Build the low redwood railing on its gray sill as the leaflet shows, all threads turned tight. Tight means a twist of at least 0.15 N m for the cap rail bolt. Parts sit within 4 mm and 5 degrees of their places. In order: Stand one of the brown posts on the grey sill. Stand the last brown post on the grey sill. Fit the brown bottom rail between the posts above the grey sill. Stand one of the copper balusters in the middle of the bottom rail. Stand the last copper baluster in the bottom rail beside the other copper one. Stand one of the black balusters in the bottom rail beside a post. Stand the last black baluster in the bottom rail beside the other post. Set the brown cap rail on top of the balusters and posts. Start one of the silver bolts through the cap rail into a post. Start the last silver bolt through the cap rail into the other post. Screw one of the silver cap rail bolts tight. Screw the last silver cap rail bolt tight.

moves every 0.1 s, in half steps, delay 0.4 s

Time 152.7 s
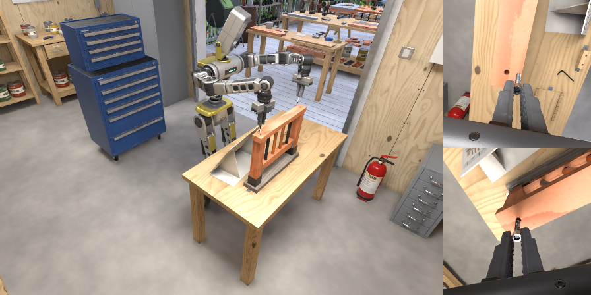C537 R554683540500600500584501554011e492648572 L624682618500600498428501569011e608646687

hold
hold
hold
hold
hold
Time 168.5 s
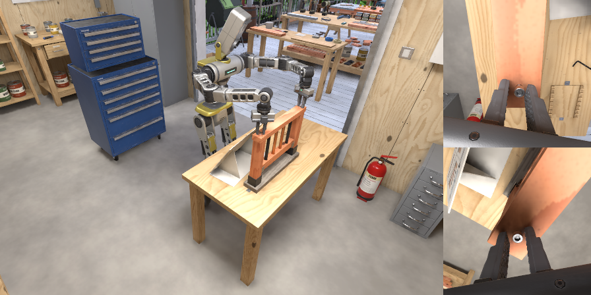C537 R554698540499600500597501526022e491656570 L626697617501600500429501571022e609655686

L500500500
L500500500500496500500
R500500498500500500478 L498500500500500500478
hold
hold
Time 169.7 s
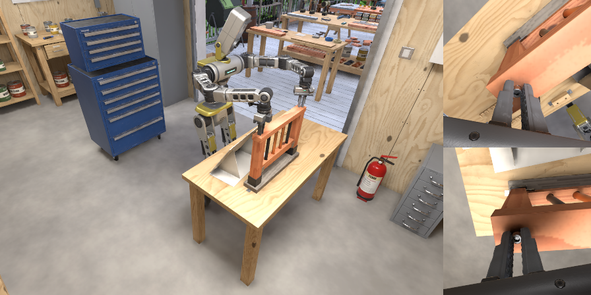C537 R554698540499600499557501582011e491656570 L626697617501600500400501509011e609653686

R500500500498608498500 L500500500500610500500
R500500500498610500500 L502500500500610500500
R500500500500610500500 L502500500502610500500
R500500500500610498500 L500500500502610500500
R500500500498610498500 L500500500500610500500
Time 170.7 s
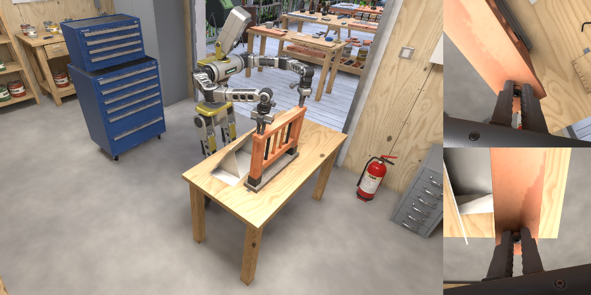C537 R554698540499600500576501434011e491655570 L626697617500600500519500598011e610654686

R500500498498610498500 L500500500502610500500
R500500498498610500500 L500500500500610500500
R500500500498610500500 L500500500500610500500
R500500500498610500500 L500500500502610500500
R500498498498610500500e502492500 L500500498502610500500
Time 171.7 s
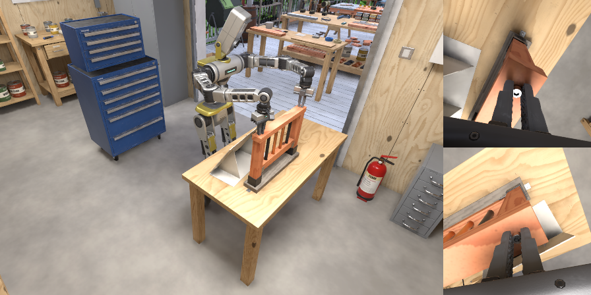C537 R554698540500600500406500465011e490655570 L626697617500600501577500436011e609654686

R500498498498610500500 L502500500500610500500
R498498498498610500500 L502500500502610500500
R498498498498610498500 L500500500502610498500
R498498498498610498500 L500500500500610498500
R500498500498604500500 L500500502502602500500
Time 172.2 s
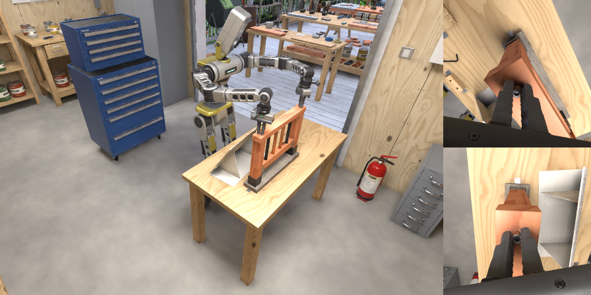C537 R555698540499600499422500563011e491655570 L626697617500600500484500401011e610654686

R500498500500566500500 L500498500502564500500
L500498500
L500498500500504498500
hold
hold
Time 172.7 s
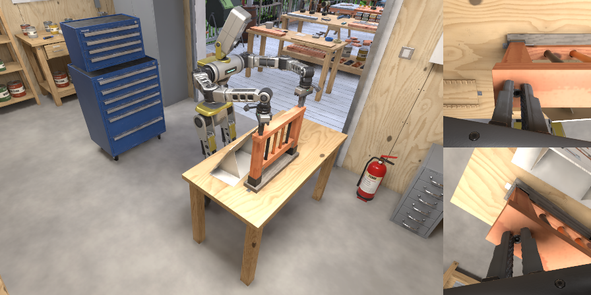C537 R554698540499600500508500600011e491656570 L626698617501600501410501457011e609654686

hold
hold
hold
L500496500
hold
hold
R500498500498500500510 L500496500500500500511
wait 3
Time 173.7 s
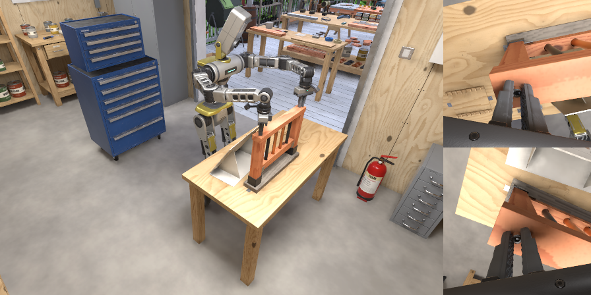C537 R554698540499600500512500599011e491656570 L626698617501600500408501461011e610654686

R500502500502476500500 L500502500500476500500
R500500500502432500500 L500502502500432500500
R500500500500402500500 L500500502500400500500
R500500500500392500500 L500500500500390500500
R500500500500390500500 L500500500500390498500
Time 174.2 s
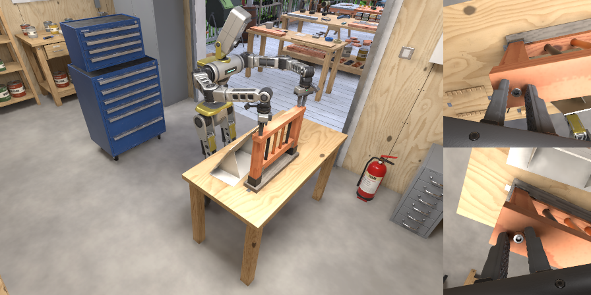C537 R554698540499600499509501600021e491655570 L626697617501600500409501459022e609654686

R500500500500390500500 L500500500500390498500
R500500500500390502500 L500500500498390500500
R500500500502390502500 L500500500498390500500
R500500500502390500500 L500500500498390500500
R500500500500390500500 L500500500500390500500
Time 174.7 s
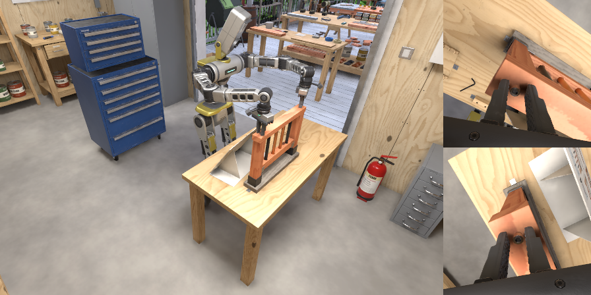C537 R554698540500600499426500567021e490656570 L626697617501600501479501402022e609654686

R500500500500390500500 L500500500500390500500
R500500500500390500500 L500500500498390498500
R500500500502390500500 L500500500498390498500
R500500500502390500500 L500500500500390500500
R500500500500390500500 L500500498500390500500
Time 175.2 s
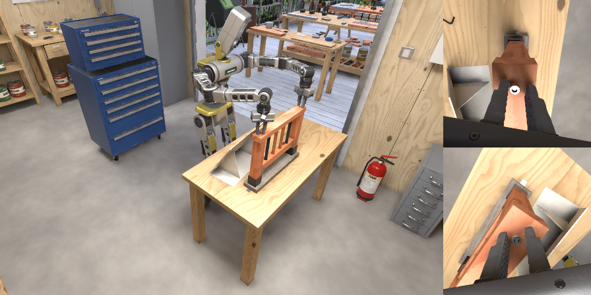C537 R554698540500600499404499471021e490656570 L626697617500600501573500432022e609654686

R500500500500390500500 L500500500498390500500
R500500500500390500500 L500500500498390500500
R500500502500390500500 L500500500500390500500
R500500500500390502500 L500500500500390500500
R500500498502392502500 L500500500500390498500
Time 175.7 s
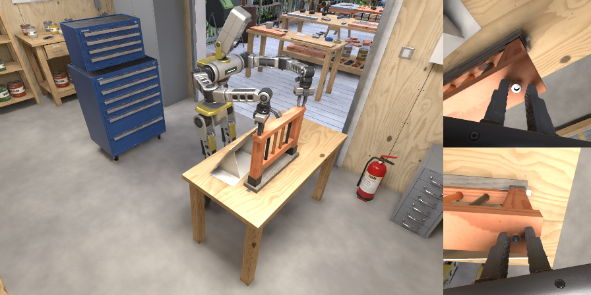C537 R554698540500600500476500403021e490656570 L626697617501600500596499528022e610654686

R500500500502392500500 L500500500498390498500
R500500502500390500500 L500500500498390500500
R500500500500390500500 L500498500500390500500
R500500500502390500500 L500500500500390500500
R500500500502390500500 L500500500498390500500
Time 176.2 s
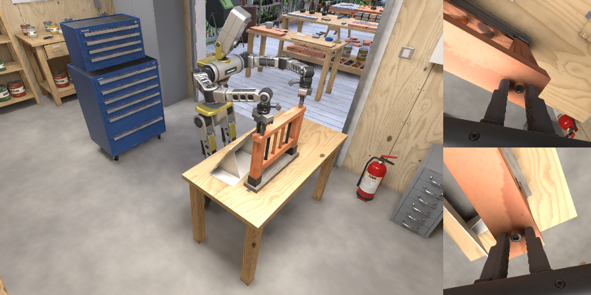C537 R554698540499600500571501430021e491656570 L626697617501600500524500597022e610654686

R500500500500390500500 L500500500498390500500
R500500500500390500500 L500500500500390500500
R500500498500390502500 L500500500500390500500
R500500498500416502500 L500500500500416500500
R500500500500460500500 L500500500500460500500
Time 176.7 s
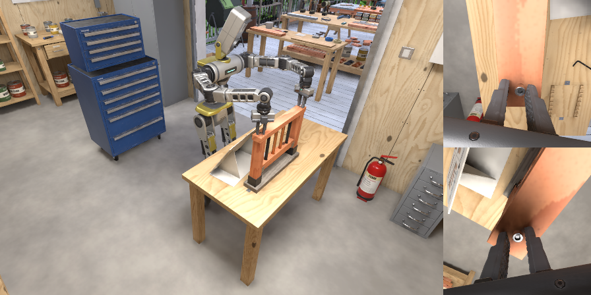C537 R554698540499600500597501525021e491656570 L626697617501600500429501570022e610654686

hold
R500500500500498500500
R500500500500500500478 L500500500500500500478
hold
hold
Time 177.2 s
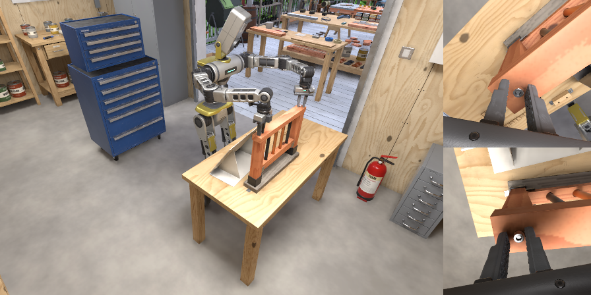C537 R554698540499600499558501581021e491656570 L626697617501600501400501508022e609654686

R500500500
hold
hold
R500500500500524500500 L500500502500524500500
R500500500500568500500 L500500500500568500500
R500500500500600500500e500492502 L502500500500600500500
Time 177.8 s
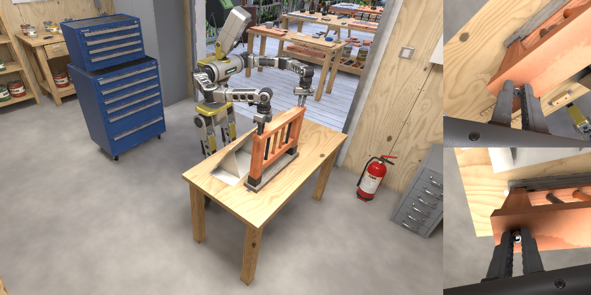C537 R554698540499600499558501582012e491656570 L626697617501600501400501508012e609654686

R500500500500608500500 L502500500502610500500
R500500500498610500500 L502500500502610500500
R500500498498610500500 L502500500500610500500
R500500500498610498500 L500500500500610500500
R500500500498610500500 L500500500502610500500
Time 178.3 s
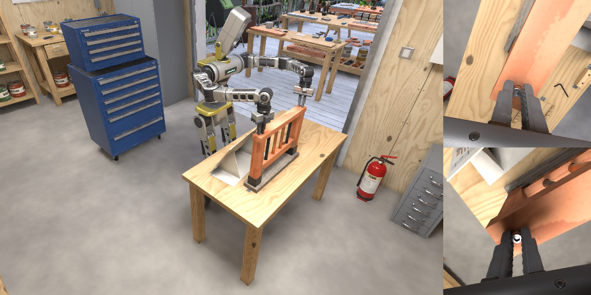C537 R554698540499600500595501531012e491655571 L626697617501600500426501567012e609654686

R500500500498610500500 L500500500502610500500
R500500500498610500500 L500500500500610500500
R500500500498610498500 L500500500500610500500
R500500498498610498500 L500500500502610500500
R500498498498610498500 L500500498502610498500
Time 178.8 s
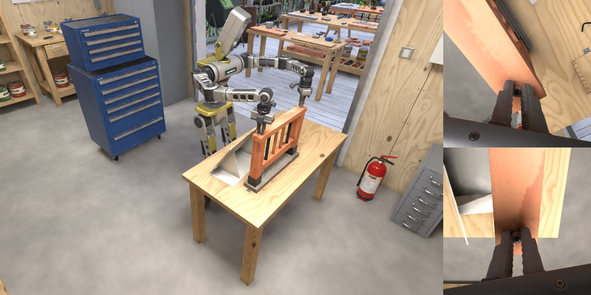C537 R554698540499600500575501434012e491655570 L626697617500600500519500598012e609654686

R500498500498610500500 L500500498500610498500
R500498500498610500500 L500500500500610500500
R500498498498610500500 L500500500502610500500
R500498498498610500500 L500500500502610500500
R500498498498610500500 L500500500500610500500
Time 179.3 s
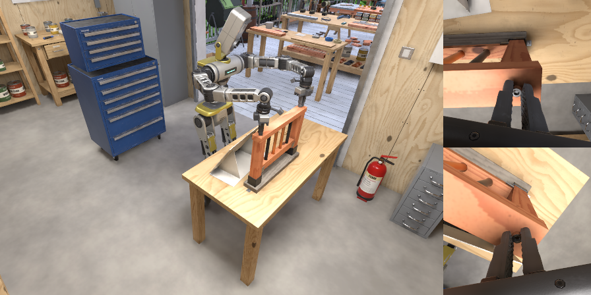C537 R554698540499600500481500402012e491655570 L626697617501600500594499534012e610654686

R500498500498610500500 L500500500500610500500
R500498500498610500500 L500500500500610500500
R500498500498610500500 L500500498502610500500
R500498498498610500500 L500498500502610500500
R500498498498610500500 L500498500500610500500
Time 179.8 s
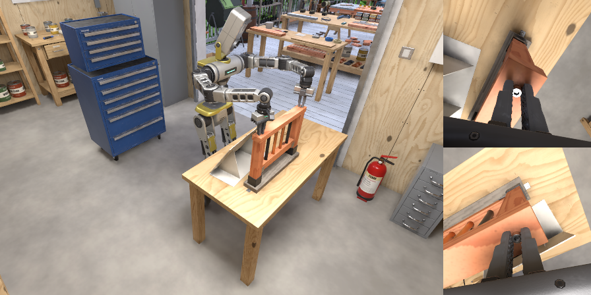C537 R554698540499600500406500466012e491656570 L626697617500600500577500436012e610654686

R500498500498610500500e500494500 L500498500500610500500
R498498500498610500500 L500498500502610500500
R498498498498610500500 L500498500502610500500
R498498498498610500500 L500498502502610500500
R500498500498610500500 L500498502502610500500
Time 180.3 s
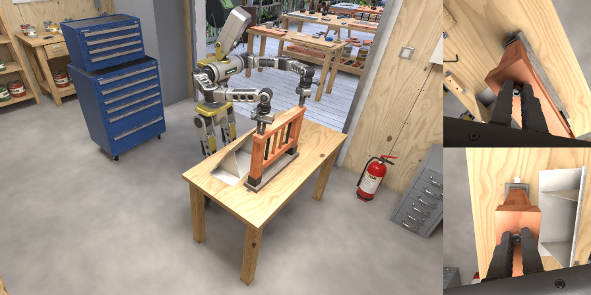C537 R555698540499600500423499563012e491655570 L626697617500600500485500401012e609654686

R500498500498586500500 L500498502502586500500
R500498500498542500500 L500498500500542498500
hold
hold
hold
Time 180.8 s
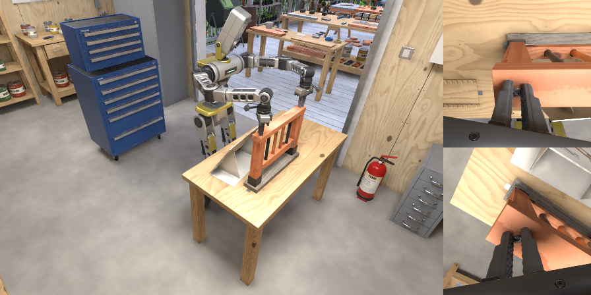C537 R555698540499600500508500600012e491655570 L626697617500600501410501457012e609654686

hold
R498496498
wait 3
R498496500498500500510 L500498502500500500510
hold
hold
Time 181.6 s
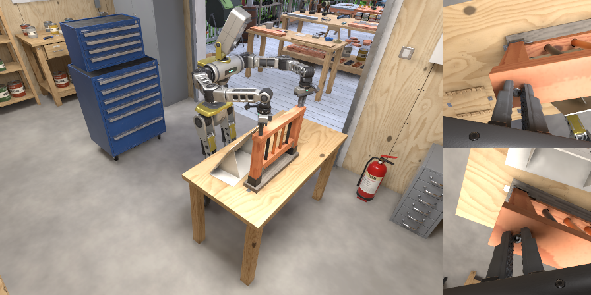C537 R554698540499600500513500599012e491655570 L626697617501600500408501461012e610654686

hold
R502502500500476500500 L500500500500474500500
R500500500500432500500 L500500500500430500500
R500500500502400500500 L500500500500402500500
R500500500502392500500 L500500500500392500500
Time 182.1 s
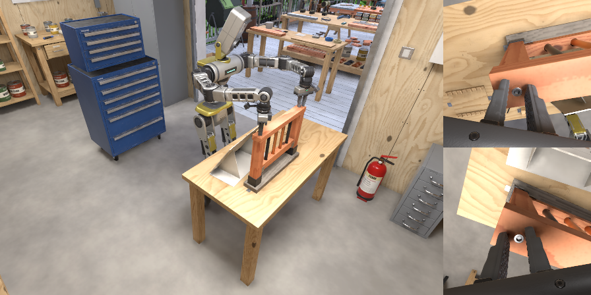C537 R554697540499600499513501599022e490655570 L626697617501600500408501461022e610654686

R500502502500390500500 L500500500500390500500
R500500500500390500500 L498500500500390500500
R500500500500390502500 L498500500498390498500
R502500500500390500500 L500500500498390498500
R500500500500390500500 L502500500498390500500
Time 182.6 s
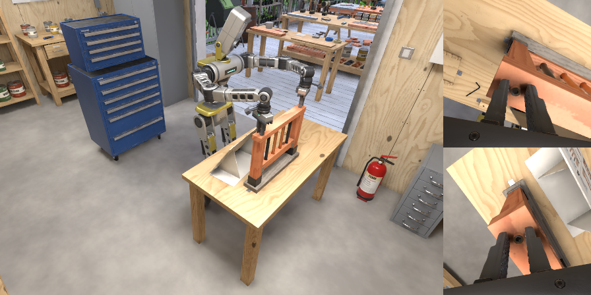C537 R554697540500600499434500575022e490655570 L626697617500600501469501405022e609654686

R500500500502390500500 L500500498500390500500
R500500500502390502500 L498500498500390500500
R500500500500390500500 L500500500498390500500
R500500500500390500500 L502500502498390500500
R500500500500390500500 L500500500500390500500
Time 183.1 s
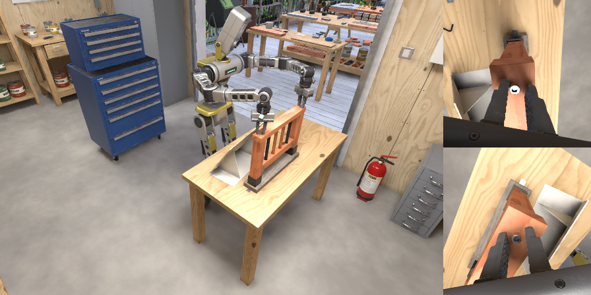C537 R554697540500600500402500481022e490655570 L626697617501600501566500425022e609654686

R500500500500390500500 L500500500500390500500
R500500500502390500500 L500500500500390498500
R500500500502390500500 L500500500498390498500
R500500500500390500500 L500500500498390500500
R500500500500390500500 L500500500498390500500
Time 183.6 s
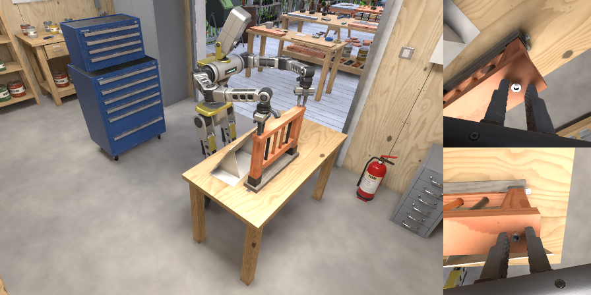C537 R554697540500600500466500406022e490656570 L626697617500600500598500519022e609654686

R500500500500390500500 L500500500500390500500
R500500500500390502500 L500500500500390500500
R500500500500390502500 L500500500500390500500
R500498500502390500500 L500500500498390500500
R500498500502390500500 L500500500498390500500
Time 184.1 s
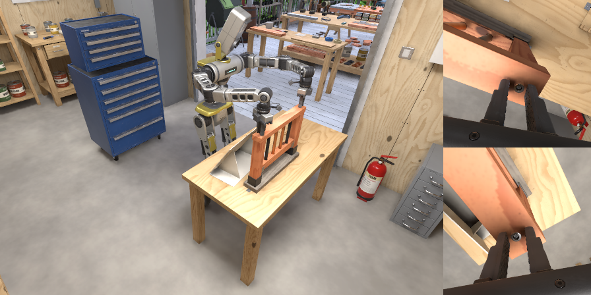C537 R554697540499600500563500423022e490656570 L626697617501600500534500594022e610654686

R500500500502390500500 L500500500500390500500
R500500500500390500500 L500500500500390500500
R500500500500390500500 L500500500500390500500
R500500500500390502500 L500500500500390500500
R500500500500416502500 L500500500500416500500
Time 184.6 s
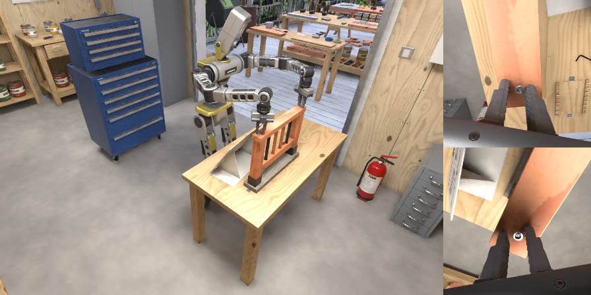C537 R554697540499600500599501515022e491656570 L626697617501600500437501577022e610654686

R500500500500460500500 L500500500500460500500
hold
hold
R500500500500500500478 L500500500500500500478
hold
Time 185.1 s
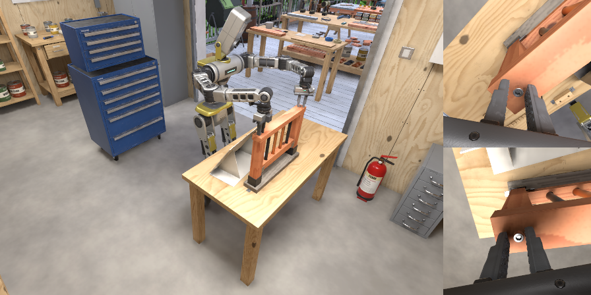C537 R554697540499600499558501581022e491656570 L626697617501600501400501509022e609654686

hold
hold
hold
hold
R500502498500526500500 L502500500500524500500
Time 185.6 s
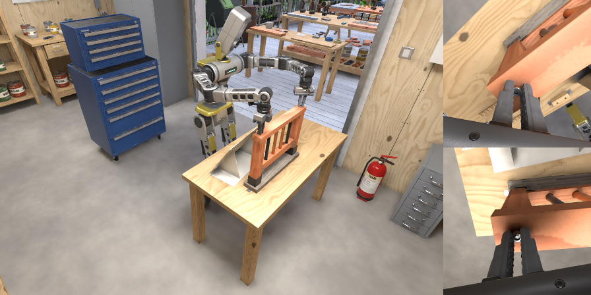C537 R554697540499600499558501582010e490656570 L626697617501600501400501508011e609654686

R500502498500570500500e498492502 L502500500500568500500
R500502500500598500500 L500500500500600500500
R500502498500608500500 L500500500500608500500
R500502498498610500500 L502500500500610500500
R500502498498610500500 L502500500502610498500
R498502498498610500500 L502500500502610498500
R500502498498610500500 L502500500502610500500
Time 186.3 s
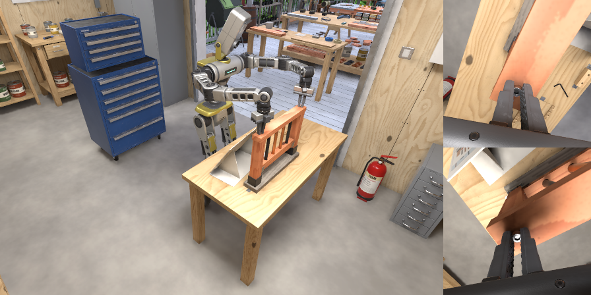C537 R554697540499600500595501530010e491655570 L626697617501600500425500566011e610655686

R500502498498610500500 L502500500500610500500
R500502500498610500500 L502500500500610500500
R498502500498610500500 L502500498500610500500
R498502500500610500500 L500500496500610500500
R498502500500612500500 L500500496500612498500
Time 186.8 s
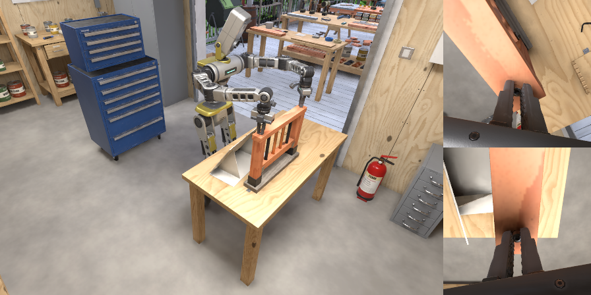C537 R554697540499600500575501434010e491655571 L626697617500600500519500598011e610655686

R498502500500612500500 L501500494498612498500
R498500500500612500500 L501500492498612500500
R496500500500612500500 L499500492498612500500
R498502502500612500500 L499500492498614500500
R498502500500612500500 L497500494500614500500
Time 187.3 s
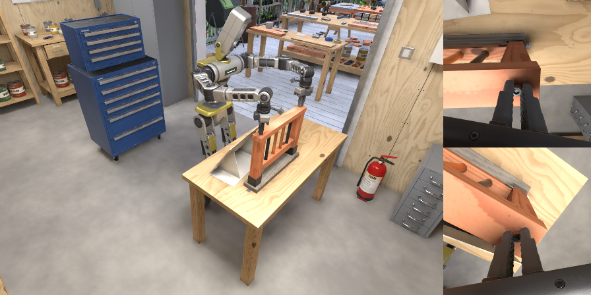C537 R555697540500600499482499402010e491655570 L626697618500600501594499535011e610655686

R500502498500612500500 L498500496500612500500
R500502496500612500500 L498500498500610500500
R498502496498610500500 L500500500502610500500
R498502498498612500500 L502500498502612500500
R496502498500614500500 L502500498500612500500
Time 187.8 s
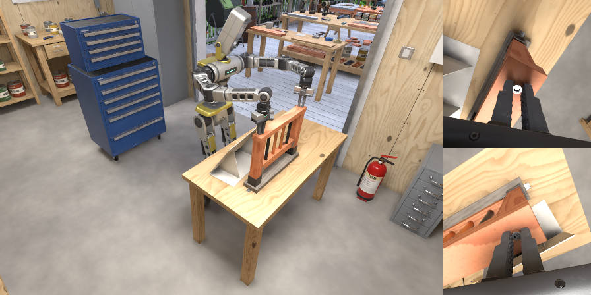C537 R555697540500600500406500466011e490655570 L626697617501600500577500436011e609655686

R496502498500612502500 L502500498500612500500
R496502498500612502500e504492500 L500500496500612500500
R496502500500610502500 L498498496500612500500
R498502500500612500500 L498500496500612500500
R498502500500612500500 L498500496500612500500
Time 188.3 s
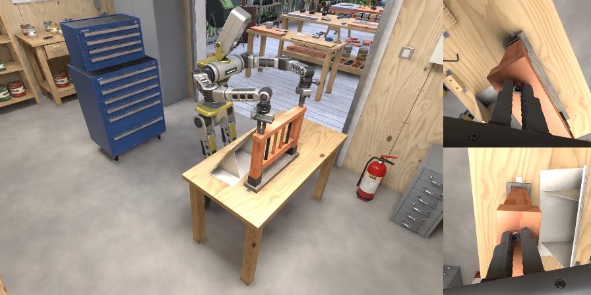C537 R555697540500600499423501563011e490655570 L626697617501600501485501401012e610655686

R500502500500586500500 L498500496500588500500
R500502500500542500500 L498500496500544500500
hold
hold
R500502500500500500523 L498500498500500500523
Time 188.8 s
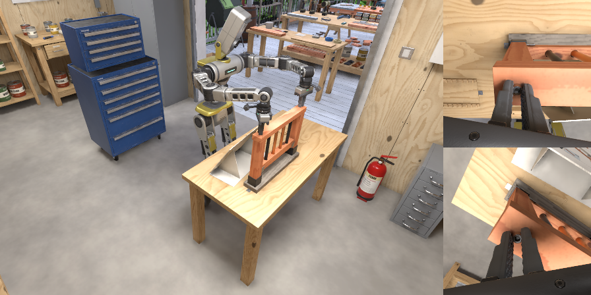C537 R554697540499600499508501600011e490655570 L626697617501600500410501456012e610654686

hold
hold
hold
R500498500 L500498500
R500492500500496498500 L500494500500496500500
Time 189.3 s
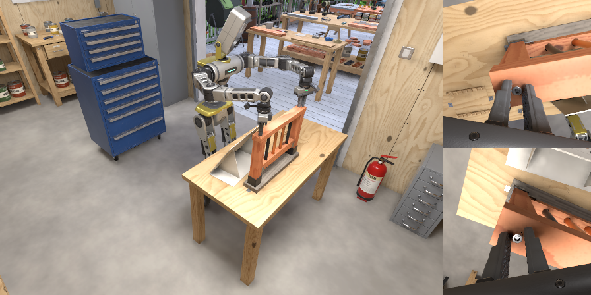C537 R554697540499600500513501599034e490655570 L626697617501600500408501461034e610654686

R500486500500492498500 L498488500500490500500
R496480504496486498500 L494480505496484498500
R491476509494480497500 L491476509494480497500
R483474514489476493500 L485474515489478493500
R478472518485474489500 L478474520485476489500
R472474525481474486500 L472474525481474486500
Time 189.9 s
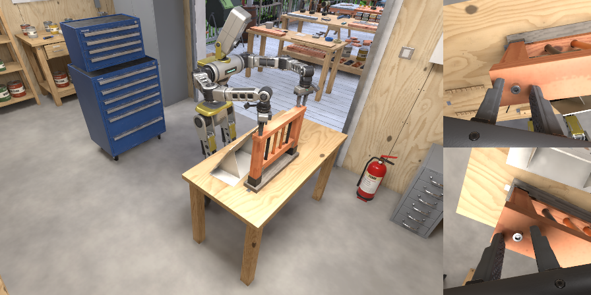C537 R554696540500600499509501600034e489654570 L626695617502600500410502456034e610653687

R469478529480476484500 L469476529478474484500
R467480529480478484500 L467478529478476484500
R469480529478478484500 L469480529479478486500
R472482527481478486500 L472482527481480488500
R478484524485482489500 L476486522485484489500
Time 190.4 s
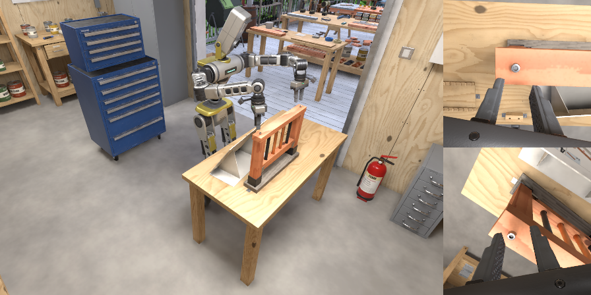C537 R548689545510598486487515598034e472653568 L620688622513598488422502437034e616651701

R486488517491488493500 L483490516489488493500
R491494509493492495500 L491494509493492495500
R494498505 L496496504
hold
R500500500
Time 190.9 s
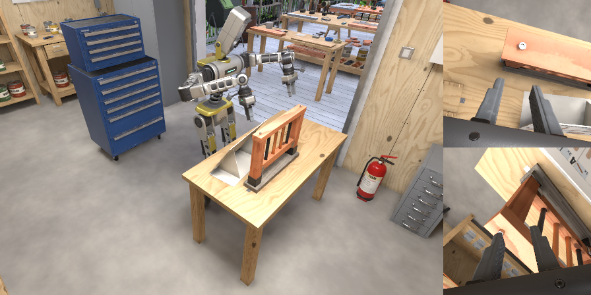C537 R541684552527592473472535590034e457654569 L613683629529592474435499424034e618650711

L500502500500500500500
hold
hold
hold
hold
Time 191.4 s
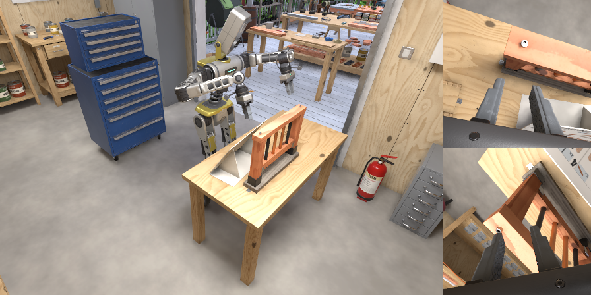C537 R540683553529591471471537588034e455655569 L612683630531591473437498422034e618650711

R502502500 L500502498
hold
hold
hold
hold
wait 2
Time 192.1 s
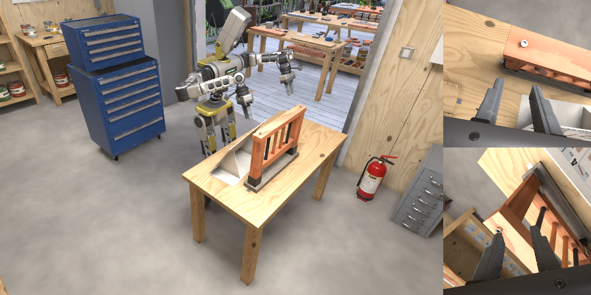C537 R540683553529591472471537588034e455655569 L612683630531591473437498422034e618650711

hold
hold
hold
hold
hold
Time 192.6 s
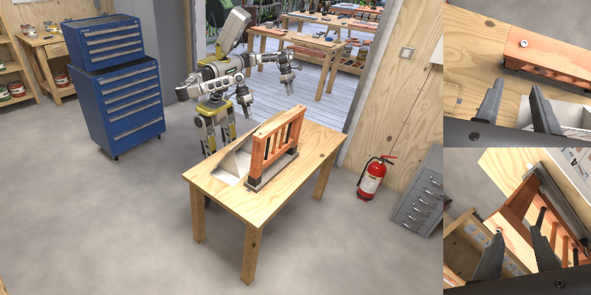C537 R540683553529591472471537588034e455655569 L612683630531591473437498422034e618650711

hold
hold
hold
hold
hold
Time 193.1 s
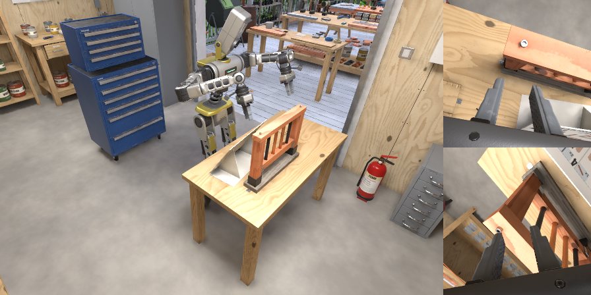C537 R540683553529591472471537588034e455655569 L612683630531591473437498422034e618650711

done
